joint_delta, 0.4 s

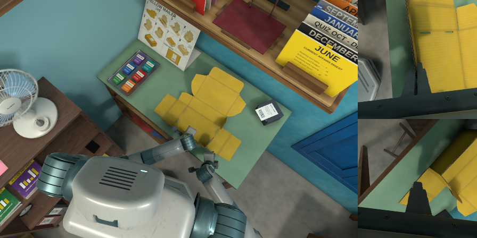R joints -9 30 -44 117 -17 -73 129, 404 -217 45, 56 -11 -82, 81 31 50, 0. L joints 11 -2 -52 87 -17 -86 -54, 486 -30 22, 41 14 -90, 89 -29 36, 3. Torso joints 922. Base. Camera 90 -107 1369, 33 10 -94, 30 -96 0

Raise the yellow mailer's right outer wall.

R492449416413248474490500 L493523538549576509475497 B500500500
